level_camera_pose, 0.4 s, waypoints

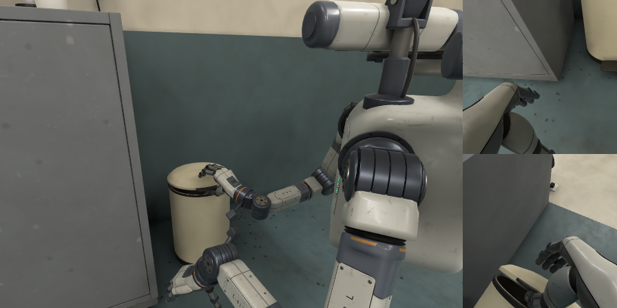R -89 423 797, -71 42 57, -31 -91 28, 45, tips 15 17 125, 21 76 125, 4 76 125, -13 77 122, -28 79 109. L -84 587 482, 12 99 9, 90 -6 -43, 96, tips 15 12 123, 21 -106 124, 4 -106 125, -13 -107 122, -28 -104 102. Camera 817, 0 36 93, 100 -1 0
R478606449429542557469409528045t500500500i500500500m500500500r500500500l500500500 L479647371512599509590494457096t500500500i500500500m500500500r500500500l500500500

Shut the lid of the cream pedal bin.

R478612449428538558470408524044t501500499m500500499
